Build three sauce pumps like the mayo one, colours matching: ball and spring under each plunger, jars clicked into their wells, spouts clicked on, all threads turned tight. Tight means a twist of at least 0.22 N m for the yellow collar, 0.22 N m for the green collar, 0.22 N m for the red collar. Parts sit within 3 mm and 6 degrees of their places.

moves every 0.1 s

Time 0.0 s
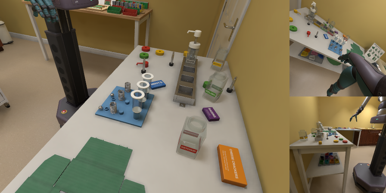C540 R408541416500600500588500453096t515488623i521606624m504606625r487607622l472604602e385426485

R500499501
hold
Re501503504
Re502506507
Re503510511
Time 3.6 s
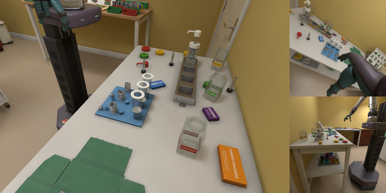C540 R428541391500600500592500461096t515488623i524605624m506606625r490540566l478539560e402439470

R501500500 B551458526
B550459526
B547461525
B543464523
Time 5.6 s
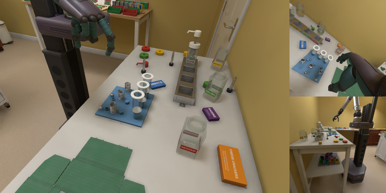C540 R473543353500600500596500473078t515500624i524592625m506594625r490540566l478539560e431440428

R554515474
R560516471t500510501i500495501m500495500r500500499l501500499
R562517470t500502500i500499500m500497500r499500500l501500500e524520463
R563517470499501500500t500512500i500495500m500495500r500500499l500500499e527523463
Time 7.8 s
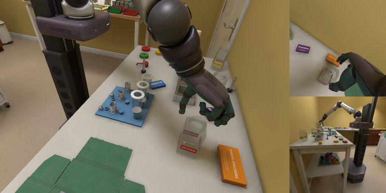C540 R544569321500600500595500470074t515502624i524591625m507591625r490540567l478539560e472481393

hold
R499498502
hold
R499498502
hold
R499499502
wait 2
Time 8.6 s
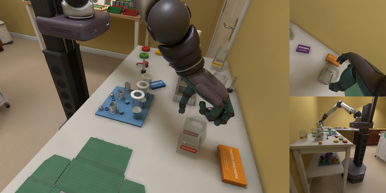C540 R544569322500600500595500470074t515502624i524591625m507591625r490540567l478539560e472480394

R500508501500501500500
R500517500
R500528500
R500533500
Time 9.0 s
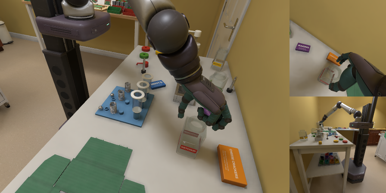C540 R545575321500600500595500469074t515502624i524591625m507591625r490540567l478539560e473483393

R500529501
R500521501e501513493
R499511501500500500500e499508495
hold
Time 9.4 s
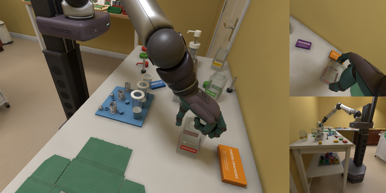C540 R545582321500600500595500469074t515502624i524591625m507591625r490540567l478539560e474487390

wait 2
Rr500500499
hold
Rt500505500i500494500m500495500
hold
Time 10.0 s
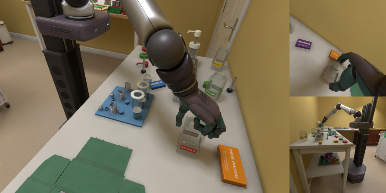C540 R545582321500600500595500469069t515504624i524588625m507589625r490540566l478539560e473487390

Rt500505500i500495500m500495500
Rt500504500i500495500m500495500
Rt500504500i500495500m500495500
Rt500504500i500495500m500495500
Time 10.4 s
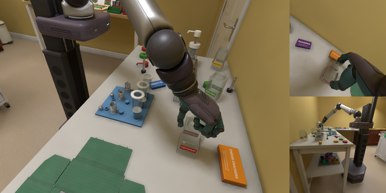C540 R545582321500600500595500469058t515510624i524582625m506583625r490540566l478539560e473487390

Rt500504500i500495500m500495500
Rt500504500i500499500m500495500
Rt500509500i500496500m500496499l501500499
Rt502531494i499485498m499486496r500500498l501500497
Rt505549484i498475495m499476492r500500497
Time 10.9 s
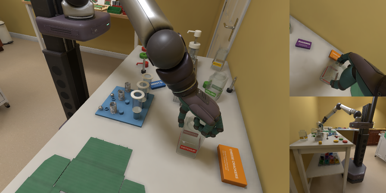C540 R545582321500600500595500469053t515512625i524580625m506580625r490540565l479539559e473487390

Rt506554479i497472493m499474491l501500497
R500494502t506554478i497469492m499471490r500500497l501500497
R500486504r500500497
R503475513499500501500t505554477l500500498
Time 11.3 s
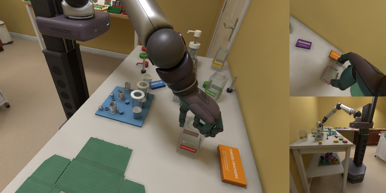C540 R545581322500600500595500469051t516514625i523580625m506580625r490540561l479539555e473487391

R506467527499500502500r500500497l500500498
R509464543498499504500
R512466555498499504500r500501497l500501498
R514472563498499505500
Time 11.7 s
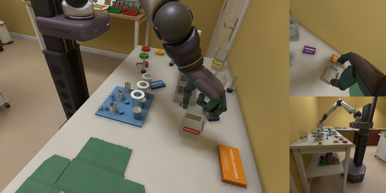C540 R546572330497600499595502469051t515514625i523580625m506580625r490540559l479539553e475475400

R515479568498499505500
R515486570497499506500r500501499l500501499
R515491571497498506500
R515493572497498506500
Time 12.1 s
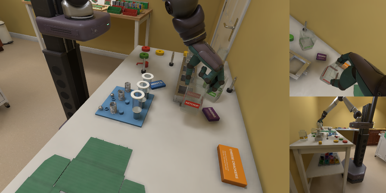C540 R551566354491599495595507470051t515514625i523580625m506580625r490541557l478541552e479464417

R515494572497498506500r499501499l500501499
R515495571497499506500e519489563
R515495570498499506500e520494567
R513500560498499505500e520500561
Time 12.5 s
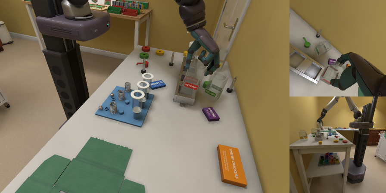C540 R555564377485598492595512472051t515514625i523580625m506580625r490542556l478542551e484459437

R509508544e517505544
R505514526e514508524
R502515512500500501500e510508509
R500512504500500501500e506506501
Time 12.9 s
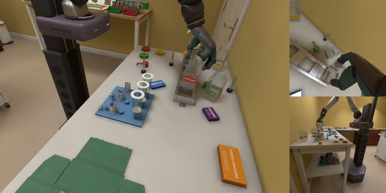C540 R557568389482598490595515472051t515514625i523580625m506580625r490542556l478542551e488460448

hold
hold
hold
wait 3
R499500499t504554477r500501500
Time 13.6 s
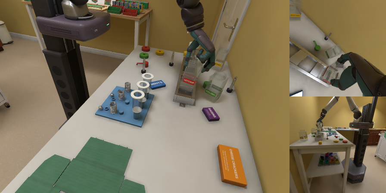C540 R557570389481598490595515472051t515514625i523580625m506580625r490542556l478542551e489461448

hold
hold
hold
R498502499501499500500
R498506498502498501500
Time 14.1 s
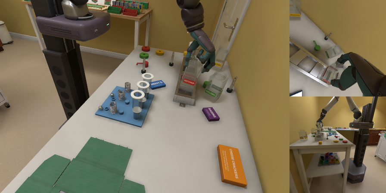C540 R557570389481598490595515472051t514514625i523580625m506580625r490543556l478542551e489461448

R498507499
R499507500502499500500
R501504505
R502502507
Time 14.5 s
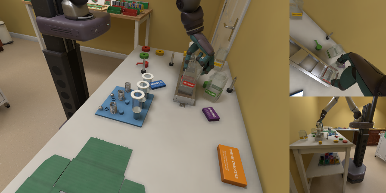C540 R557572389481598492595516474051t514514625i523580625m506580625r490543556l478542551e489462446

R505501506500500500500
R506501503
R506502501
R503503499
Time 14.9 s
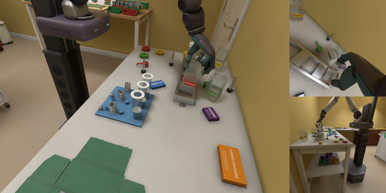C540 R559573391481598492595516474051t514514625i523580625m506580625r490543556l478542551e491464447

R498505498502500497500
R493505497503500494500
R488505494505500491500
R485504492506500488500
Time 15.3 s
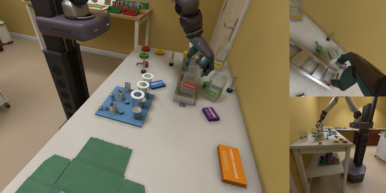C540 R558575390485599495596513474051t513513624i523579625m506580625r490543556l478542551e489463442

R484505490506500487500
R485505490506500488500
R489502493504500492500
hold
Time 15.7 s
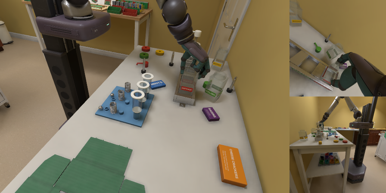C540 R554577387498600501597503475051t513513624i523579625m506580625r490543556l478542551e479460425

hold
hold
hold
Rt507555477
hold
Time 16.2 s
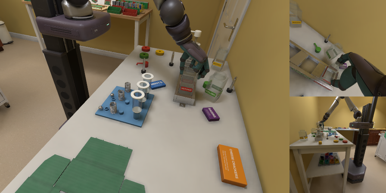C540 R554577387499600502597502475051t514513625i523579625m506580625r490543556l478542551e478459423

R498501500
R498506500
R498511501e499507487
R498514501e498508484
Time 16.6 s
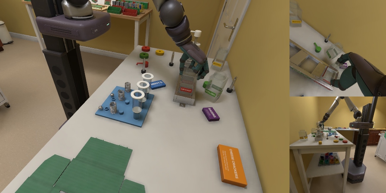C540 R554578387499600502597502475051t515513625i523579625m506579625r490543556l478542551e478460422

R497513501e498507485
R496511501e499506488
R495511501500500500500e499506489
R495514501
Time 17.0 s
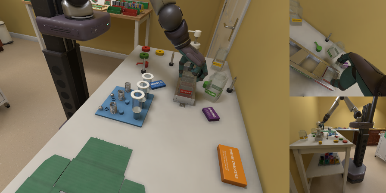C540 R554581387500600502597501475051t515514625i523579625m506580625r490543556l478542551e477461418

R495516501
R495516501
hold
hold
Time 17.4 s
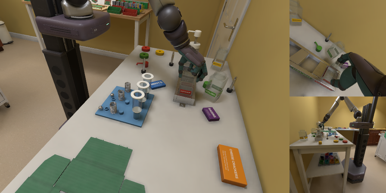C540 R554581387501600502597500475051t515514624i523580625m506580625r490543556l478542551e476462416

hold
hold
R495510500
R496505499
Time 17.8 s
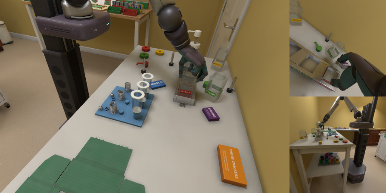C540 R554581387500600502597500475051t515514624i523580625m506580625r490543556l478542551e477462417

R497500499
R498496498
R498495498
hold
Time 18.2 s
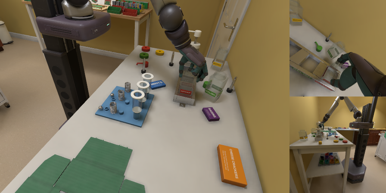C540 R554581387499600502597501475051t515514625i523580625m506580625r490543556l478542551e478461420

hold
hold
hold
Rt502530493i499484497m500485496
R498494498t500499500i500499500m500499500
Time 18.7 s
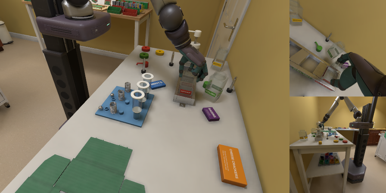C540 R554581387499600502597501475051t515514625i524580625m506580625r490543556l478542551e477461419

R498488498t500498500i500502500m500502500
R498480499t500496500i499504500m499503500
R500468499t500488499i499509500m500509500r500499502l500499501
R504461501500502500500t500486499i500516499m500516499r500497503l501497503
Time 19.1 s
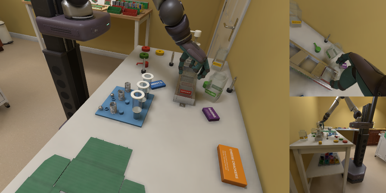C540 R554577387499600502597501475059t516510625i523584625m506584626r490543556l478542551e477459424

R519463501500510500500t500491500i500510500m500512500r500498506l500499504
R534471501499518500500t500499500i500501500m500502500r500499504l501499503e531506554
R550482501499526500500i500495500m500495500l500501504e548524565
R558489501498530500500r500500502l501499504e557540571
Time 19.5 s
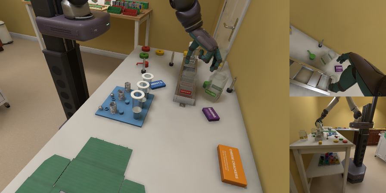C540 R560566387499600502593502463079t515500624i523594625m506595625r490540561l478540555e484459440

R554492502498528500500t500501500r500500502l501499504e554548567
R545493502498523499500r500500502e545550557
R534496500498520499500r500500502e541559553
R528500501499516499500r500500502e537567550
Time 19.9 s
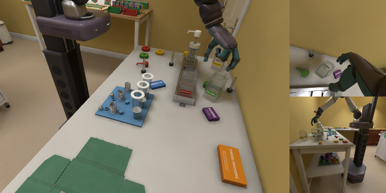C540 R578564388499600501576501436075t515502624i523591625m506591625r490540564l479539559e500474460

R521509502499511499500r500500502e532569542
R515513503499506499500e522556528
R507514501e513537514
R502511500
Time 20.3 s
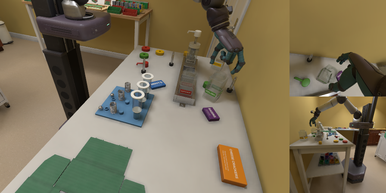C540 R584567389500600500570500428075t515502624i523591625m506591625r490540566l479539559e507493472

hold
hold
hold
R498500499
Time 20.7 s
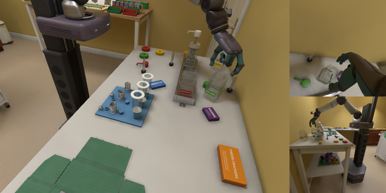C540 R584569389500600500570500428075t515502624i523591625m506591625r490540566l479539559e508495472

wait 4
R498499499
hold
hold
R499508497500499500500
R499518496
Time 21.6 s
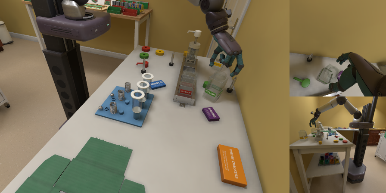C540 R584570388500600500570500428075t515502624i523591625m506591625r490540566l479539559e508495472

R499529496
R499533498500499500500
R499529499
R499521499
